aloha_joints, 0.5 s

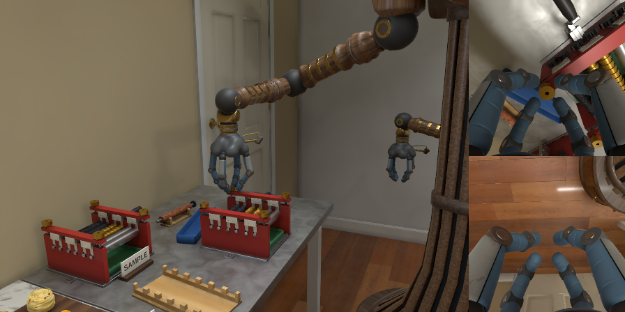R joints -50 -24 51 117 18 -100 -66, 421 -357 725, 0 -1 -100, 32 95 -1, 31, tips 0 -25 178, 26 0 179, 0 26 178, -26 0 179. L joints -1 69 101 111 -66 -88 -79, 376 672 908, 0 0 -100, -83 -56 0, 37, tips 0 29 178, 29 0 179, 0 -28 179, -28 0 178. Torso joints 413. Base. Camera -685 1362 1309, 81 -54 -23, -56 -83 -3
[-0.014, 1.197, 1.755, 1.935, -1.150, -1.543, -1.373, 0.19, 0.000, 0.029, 0.178, 0.029, 0.000, 0.179, 0.000, -0.028, 0.179, -0.028, 0.000, 0.178, -0.877, -0.414, 0.888, 2.036, 0.316, -1.753, -1.150, 0.16, 0.000, -0.025, 0.178, 0.026, 0.000, 0.179, 0.000, 0.026, 0.178, -0.026, 0.000, 0.179, 0.413, 0.000, 0.000, 0.000]

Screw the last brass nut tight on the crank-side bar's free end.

[0.019, 1.318, 1.841, 1.933, -1.231, -1.424, -0.447, 0.19, 0.000, 0.029, 0.178, 0.028, 0.000, 0.179, 0.000, -0.029, 0.179, -0.028, 0.000, 0.178, -0.877, -0.414, 0.888, 2.037, 0.316, -1.753, -1.150, 0.16, 0.000, -0.026, 0.178, 0.027, 0.000, 0.179, 0.000, 0.025, 0.178, -0.026, 0.000, 0.179, 0.413, 0.000, 0.000, 0.000]
